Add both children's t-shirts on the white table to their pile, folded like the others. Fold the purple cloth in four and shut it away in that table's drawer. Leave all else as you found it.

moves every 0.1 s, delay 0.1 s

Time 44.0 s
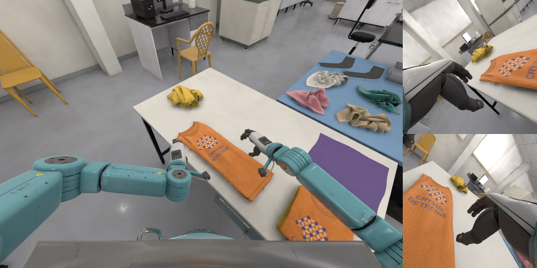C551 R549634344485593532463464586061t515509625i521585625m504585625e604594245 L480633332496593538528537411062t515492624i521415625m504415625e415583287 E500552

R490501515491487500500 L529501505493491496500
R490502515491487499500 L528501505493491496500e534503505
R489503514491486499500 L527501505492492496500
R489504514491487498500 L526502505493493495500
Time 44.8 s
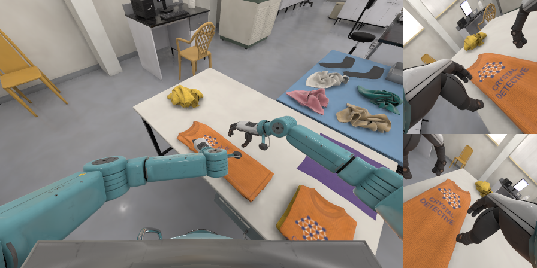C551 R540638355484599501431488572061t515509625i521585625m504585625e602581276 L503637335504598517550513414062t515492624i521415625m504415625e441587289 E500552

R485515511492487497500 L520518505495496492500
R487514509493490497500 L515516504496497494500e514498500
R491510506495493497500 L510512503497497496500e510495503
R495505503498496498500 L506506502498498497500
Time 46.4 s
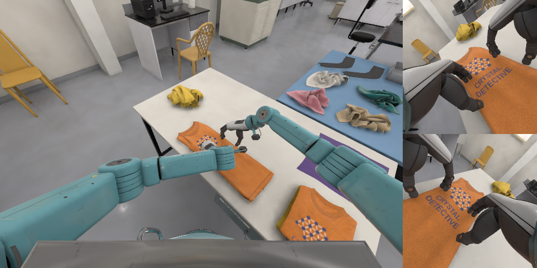C551 R534645359490598486419500558061t515509625i521585625m504585625e585579290 L512645337515598510557500418062t515492624i521415625m504415625e450587288 E500552

R499510500 L500510500e501497503
R499512501 L500512501e502497502
R499511501 L500511501
R500508500 L500508501
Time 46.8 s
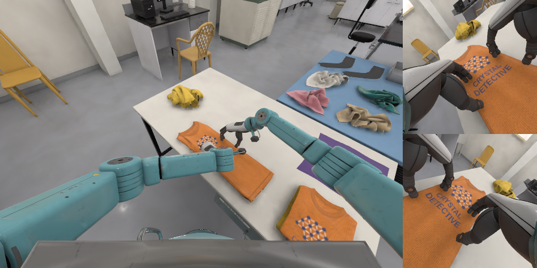C551 R534649359490598486419500558061t515509625i521585625m504585625e583580290 L511649337514598510557500418062t515492624i521415625m504415625e451586289 E500552

R500504500
hold
hold
hold
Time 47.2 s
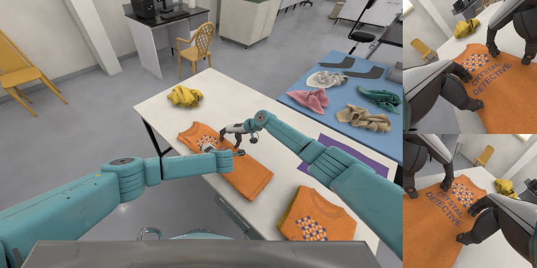C551 R534651359490598486419500558061t515509625i521585625m504585625e581581290 L512651337515598510557500418062t515492624i521415625m504415625e452586288 E500552

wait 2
R500502499 L500501500
R500503499 L500502500
R500504499 L500503500
R499504500 L500503500
R499504500 L501503500
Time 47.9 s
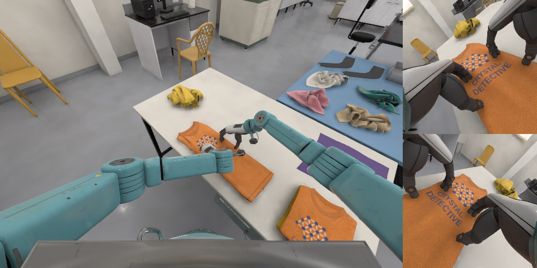C551 R534652359490598486419500558061t515509625i521585625m504585625e581581290 L511651338514598510557500418062t515492624i521415625m504415625e452587288 E500552

R500504500 L501503500
R500503499 L500503500
R499503499 L500503500
R499503500
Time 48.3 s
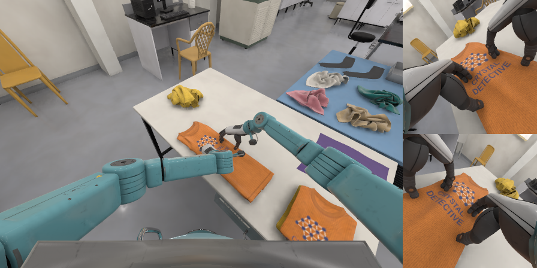C551 R534653359490598486419500558061t515509625i521585625m504585625e580582290 L512653338514598510557500418062t515492624i521415625m504415625e452587287 E500552

R500504500 L501502500
hold
hold
hold
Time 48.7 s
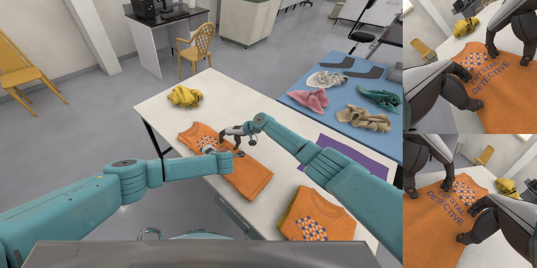C551 R533654359489599487419499558061t515509625i521585625m504585625e579582291 L512653338514598510557500418062t515492624i521415625m504415625e453587287 E500552

Rt500506500i500496500m500496501 L500501501t500495500i500504500m500504500
R500503499t500507500i500495500m500495501 Lt500494500i500506500m500505500
Rm500495500 L500502501
Rt500505500i500495500m500495500 Lt500495500i500505500m500505500
Ri500495500m500495500 L500502500t500496500i500505500m500505500
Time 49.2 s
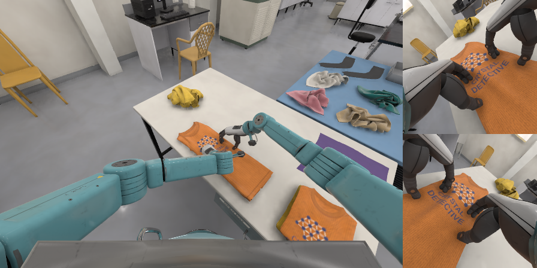C551 R533654359489599487419499558052t515514625i521581625m504581625e579582290 L512654338514598510557500418053t515487624i521420625m504419625e453587287 E500552

R501504499t500504500i500495500 Lt500496500i500505500
Rt500504500i500495500m500496501 L500502500t500496500i500505500m500504500
Rt500504500i500495500m500496501 L501503500t500496500i500505500m500504500
Rt500504500i500495500m500496501 Lt500496500i500505500m500504500
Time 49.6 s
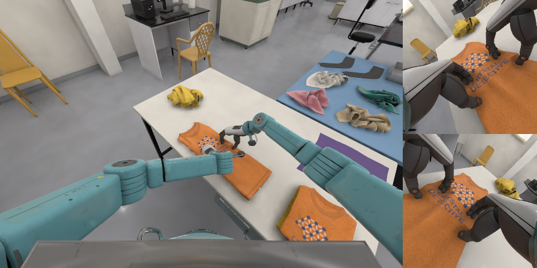C551 R533654359489599487419499558044t515517625i521575626m504577625e579582291 L512654338514598510557500418045t515484624i521425625m504423625e453587287 E500552

Rt500505500i500494500m500495500 Lt500496500i500505500m500504501
Rt500505500i500494500m500495500 Lt500495500i500505500m500504501
Rt500505500i500494500m500495500 Li500505500m500504501
Rt500506500i500494500m500496501 Lt500495500i500505500m500505500
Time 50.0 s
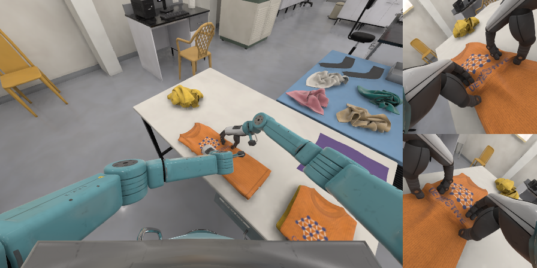C551 R533654359489599487419499558033t516522625i521568626m505571625e579582291 L512654338514598510557500418034t515479625i521432625m504428625e454587287 E500552

Rt500506500i500494500m499496501 Lt500495500i500505500m500505500
Rt499506500i500494500m499496501 Lt500495500i500505500m500505500
Rt499506499i500493499m500496500 Lt500494500i500505500m500504500
Rt499506499i500493499m500496500 Lt500494500i500505500m500504501
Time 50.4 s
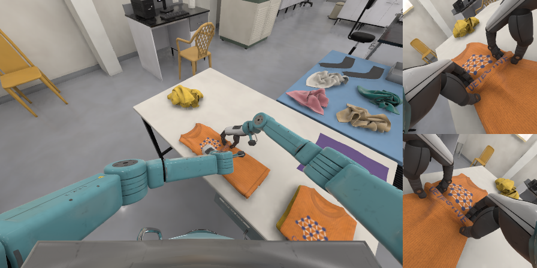C551 R533654359489599487419499558022t516527625i521562626m504566625e579582291 L512654338514598510557500418026t515476625i521437625m505433625e454587287 E500552

Rt500506500i500494500m500496501 Lt500494500i500505500m500504501
Ri500495500m500496501 L499503500t500494500i500505500m500504501
Rt500505500i500494500m500497501 Lt500493500i500506500m500505500
Rt500507499i500493499m500496500 Lt499493499i500506500m499505500
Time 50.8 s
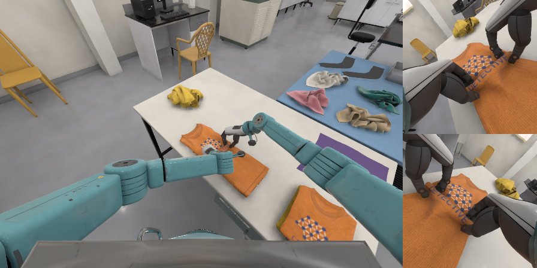C551 R533654359489599487419499558011t515532625i521556626m504561625e579582291 L512654338515598510557500418015t516470625i521442626m505438625e454587287 E500552

Rt500507499i500493499m500496500 Lt499492499i500507499m499505500
Rt500503499i500493498m500496500 Lt499496499i500507499m500505500
Ri500497499m500496500 Lt500497499i500507498m500505500
Rm500495500 Li499502499m500505500
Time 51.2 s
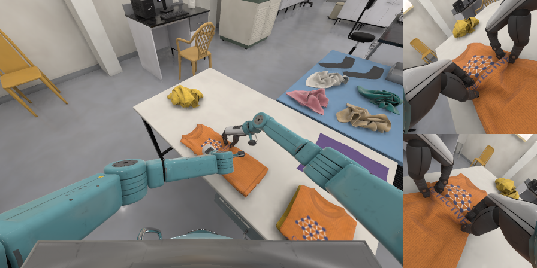C551 R533654359489599487419499558007t515533625i522552626m504557625e579582291 L512654338515598510557500418008t515468626i522447626m504443625e453587287 E500552

Lm500506500
Rt500506499i499496499m499500500 Lt500493498i499503499m500501499
Rt501519494i498487495m500497498 L500503499t501480494i499513495m501504497
Rt503532487i497479490m500492495 Lt503468488i498521491m501508495
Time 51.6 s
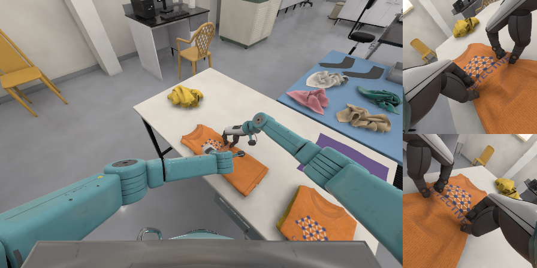C551 R533654359489599487419499558006t516532625i522552626m504554625e579582291 L512654338515598510557500418007t516469625i521447626m504447626e453587287 E500552

Rt504538482i497475487m501489495 L500503499t504462482i497525487m501511494
Rm501490495
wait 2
Rm500490495 Lm500511494
Rt504537482 Li497526487
L500504500m499511495
R501504499i497474487
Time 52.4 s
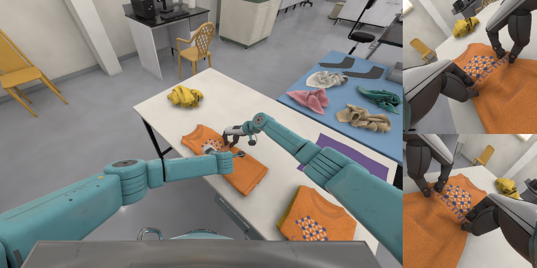C551 R533654359489599486419499558002t516535625i522551626m504553624e579582291 L512654338515598510557500418003t516466625i521448626m506447624e453587287 E500552

L499503500t503463483
Lt503463482m501511494
Ri497474487m501490495
Rt504538482 Li497527486
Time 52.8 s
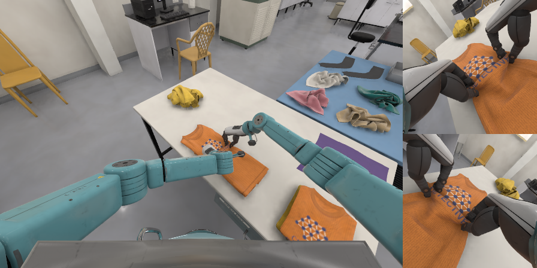C551 R533654359489599486419499558002t516534625i521551626m503553624e579582291 L512654338515598510556500417003t516466625i521448626m504448625e453587287 E500552

R502504499
hold
hold
Rm502490495
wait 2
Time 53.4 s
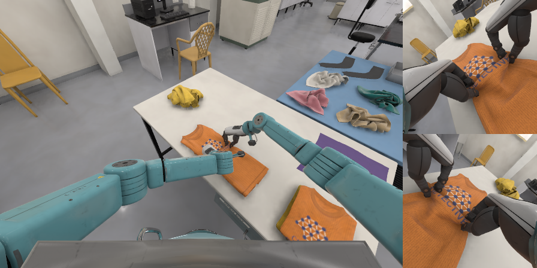C551 R533654359489599486419499558002t516534625i521550626m505552624e579582291 L512654338515598510557500418003t516466625i521448626m505448625e453587287 E500552

hold
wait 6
R501498499 L499497500
R502491499 L499490499
R501482500 L499481500
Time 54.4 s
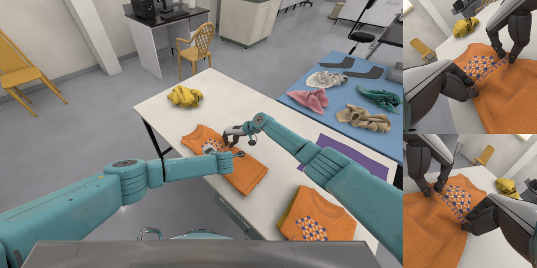C551 R533654359490598486419500558002t516534625i521550626m505553624e579582290 L512653338515598510557500418002t516466625i521448626m505448625e453587287 E500552

R501474500 L499475500
R500470500 L499472500500501501500
R501471500 L500471500e494490510
R501471501499500500500 L500471500e495486513
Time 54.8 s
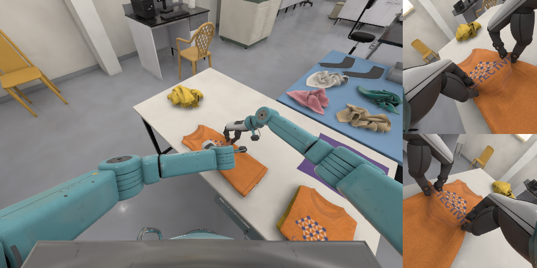C551 R534644359490599486419500559002t516534625i521550626m505552624e585580290 L512644338514598510556500417002t516466625i521448626m505448624e450585290 E500552

R500471501 L499471500e495483514
R500471500 L499471500e497485512
R500471500 L500472500500500501500e498488510
R501470500501500502500 L501472500501500501500e500490508
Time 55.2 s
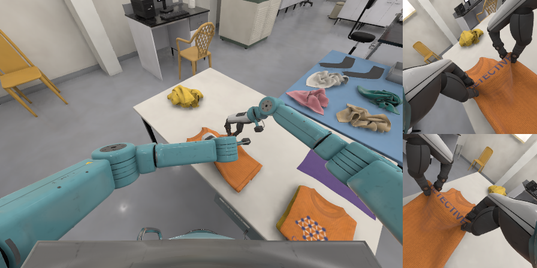C551 R534632359490598486419500559002t516534625i521550626m505552624e590576290 L512632338514599510556500417002t516466625i521448626m505448624e448579295 E500552

R500471500502500503500 L501471500503500502500e501490507
R500471500502500503500 L500471499503500502500e502489506
R500471500502499503500 L500471499503500502500e503488507
R501471500502499503500 L501471500503500502500e503483510
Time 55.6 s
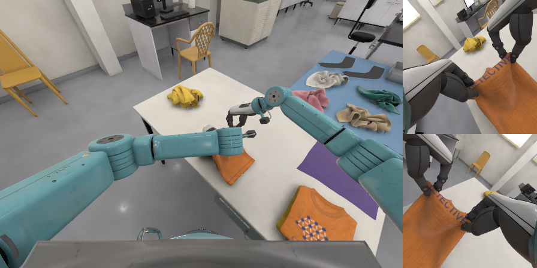C551 R534620359487598488419497559002t516534625i521550626m505553625e595572290 L512619338512598513556504417002t516466625i521448626m505448624e448575298 E500552

R501472500502500503500 L501471500503500503500e503479512
R501471500502503504500 L500471500503502503500e501480510
R501470498503504504500 L499471500503504503500e498484508
R502471497503505504500 L498471501504505502500e496485507
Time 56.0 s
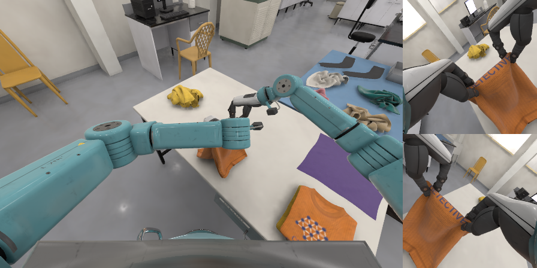C551 R534607359482598491420491559002t516535625i521551626m505553625e599569289 L512607338509598517555510417002t516466625i521448626m505448624e449567302 E500552

R502473497503506504500 L499473502504506502500
R502477498502505503500 L499478502503505502500
R502484498501503502500 L498484502502503502500
R501491499 L499491501
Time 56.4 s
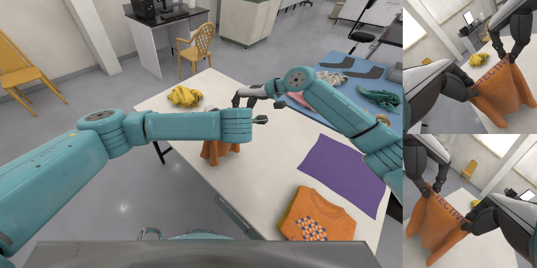C551 R534596358477597497425485565002t516535625i521551626m505553625e604566287 L511596339507597522548516414002t517466625i521448626m505448624e447562305 E500552

hold
L500500500
hold
hold
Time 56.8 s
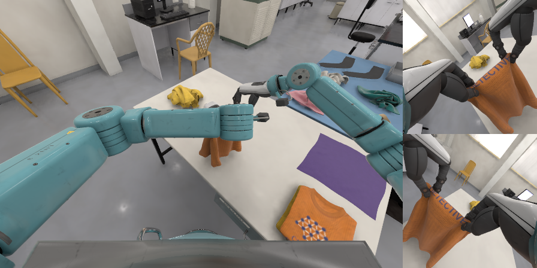C551 R535594358476597498426484565002t516535625i521551626m505553625e604566287 L511594339506597523547517413002t517466625i521448626m505448624e447561305 E500552

hold
hold
hold
hold
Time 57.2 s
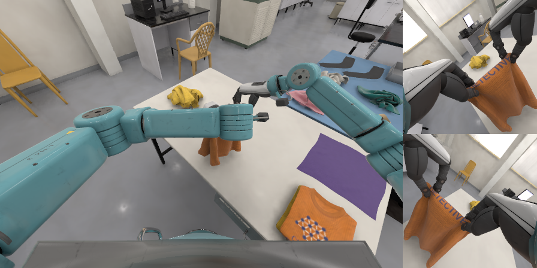C551 R535594358476597498426484565002t516535625i521551626m505553625e604566287 L511594339506597523547517413002t517466625i521448626m505448624e447561305 E500552

hold
hold
hold
hold
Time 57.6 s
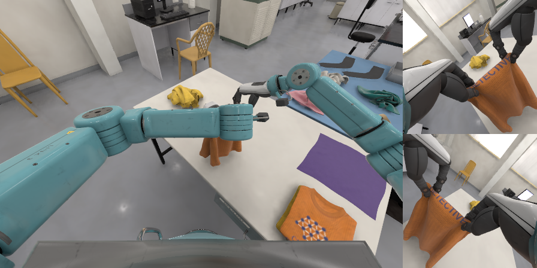C551 R535594358476597498426484565002t516535625i521551626m505553625e604566287 L511594339506597523547517413002t517466625i521448626m505448624e447561305 E500552

hold
hold
hold
hold
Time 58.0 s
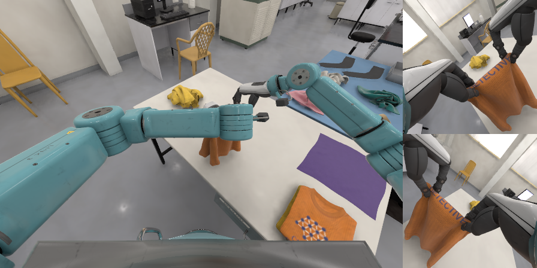C551 R535594358476597498426484565002t516535625i522551626m505553625e604566287 L511594339506597523547517413002t517466625i521448626m505448624e447561305 E500552

hold
hold
hold
hold
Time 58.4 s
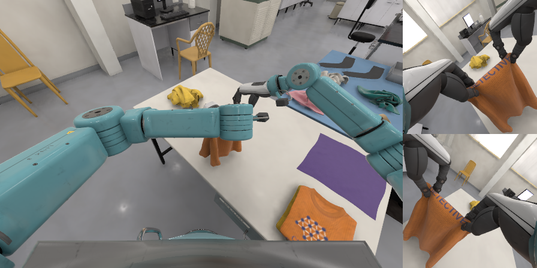C551 R535594358476597498426484565002t516535625i522551626m505553625e604566287 L511594339506597523547517413002t517466625i521448626m505448624e447561305 E500552

hold
hold
hold
hold
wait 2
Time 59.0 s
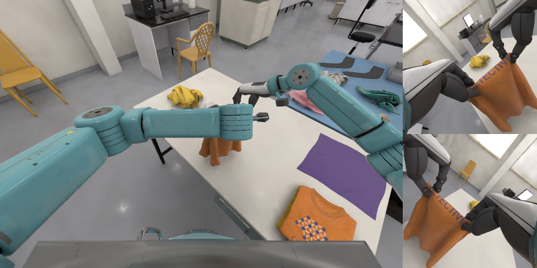C551 R535594358476597498426484565002t516535625i522551626m505553625e604566287 L511594339506597523547517413002t517466625i521448626m505448624e447561305 E500552

hold
R499497503501502501500 L498497504501502500500
R498494506501504501500 L495494509501505500500
R497491509501507501500 L491491515501507500500
R496489512501509501500m500489494 L489489519501508500500
R495487513501509501500 L489488521501509500500
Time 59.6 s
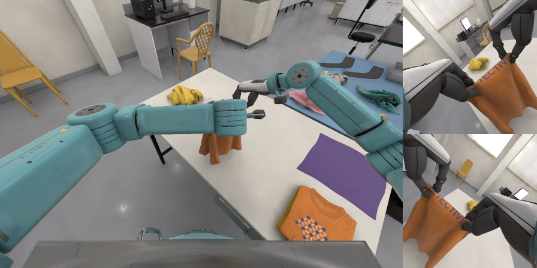C551 R534592360475597500430482569002t516535625i522551626m505553625e604565288 L509592342508597523542518411002t517466625i521448626m505448624e443559306 E500552

R495488512501510501500 L489488521501510500500e477487504
R495489512501510501500 L488488522501510500500
R495489512502510501500 L488489522501510500500
R494490511502510501500 L489491522501510500500
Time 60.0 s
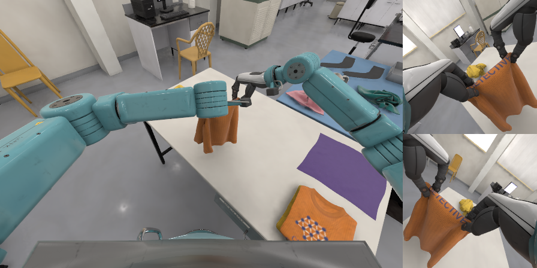C551 R532587366474596505441480578002t515535625i522551626m506553625e602564290 L504587351511597524529520406002t517466625i521448626m505449624e434554308 E500552

R494492510502511501500 L489492522502510500500
R494493510501511500500e494496506 L489492521502511500500
R494493510501511500500 L490493521502511500500
R494494509502511500500 L490494521502511500500
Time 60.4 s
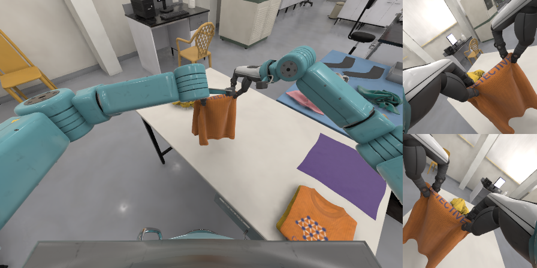C551 R530583370474596511454478586002t515535625i522551626m506553625e599563292 L500583360514596524514522403002t517466625i521448626m505449624e426551307 E500552

R494494509502511501500 L491495520501511499500
R494494509502510501500 L491494520501510499500
R494495508501510501500 L491495520502510500500e488493498
R494496507501511500500 L492496520502511500500
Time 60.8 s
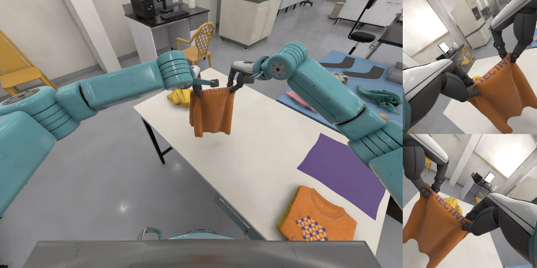C551 R527581374476596517468476592002t514535625i522551626m506554625e596563295 L496581369518596523499523403002t517465625i521448626m505449624e419550306 E500552

R493497507501510500500 L492497519502511500500
R494498506502508500500 L494498516501509500500
R496499504501506500500 L495498512501506500500
R499500501501504500500 L498499506
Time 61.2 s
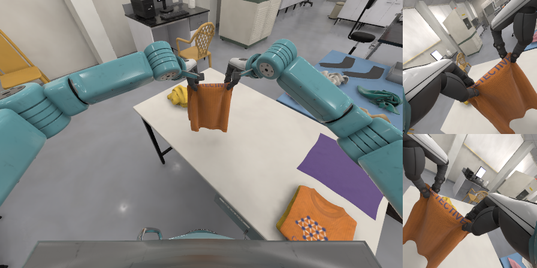C551 R525579378478595521481474595002t514535625i522551626m506554625e591563297 L493579377521595522485525404002t518465625i521448626m505449624e416548306 E500552

R500500500 Lt502463482
R500500500500500500500
hold
hold
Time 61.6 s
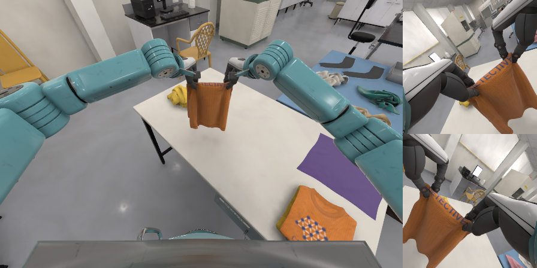C551 R524579378479595523484474595002t513535625i522550626m506554625e590564297 L493579378522595522483526405002t518465625i521448626m505449624e416548306 E500552

hold
hold
L500500499
hold
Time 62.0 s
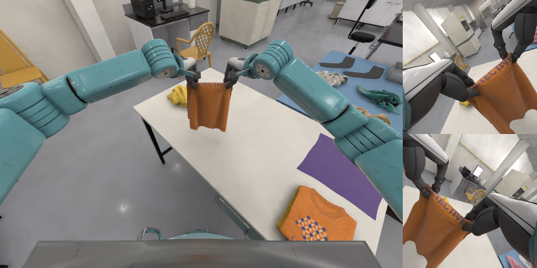C551 R524579378479595523484474595002t513535625i522550626m506554625e590564297 L493579378522595522483526405002t518465625i521448626m505449624e416548305 E500552

hold
hold
B500500499
B498499493
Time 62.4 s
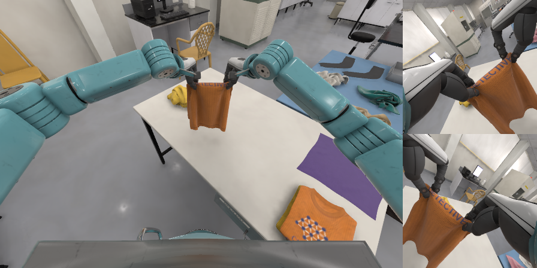C551 R524579378479595523484474595002t513535625i522550626m506554625e590564297 L493579378522595522483526405002t518465625i521448626m505449624e416548305 E500552

L500499500 B496497483
B493495472
B490493461
B488491451
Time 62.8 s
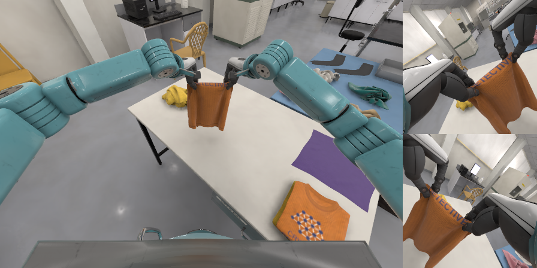C551 R524579378479595523484474595002t513535625i522550626m506554625e590564297 L493579378522595522483526405001t518465625i521448626m505449624e416548305 E500552

B486490443
B483489436
B482488430
B481488426
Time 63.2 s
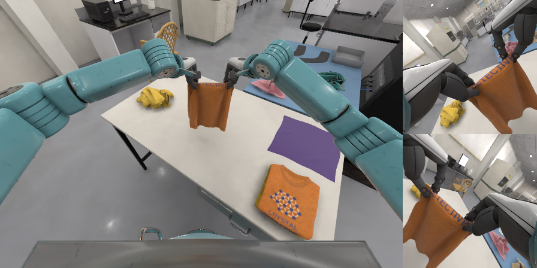C551 R524579378479595523484474595001t512536625i522550626m506554625e593564294 L493579378522595522483526405001t518465625i521448626m505449624e419548307 E500552

B480488424
B480487423
B481487424
B481488426
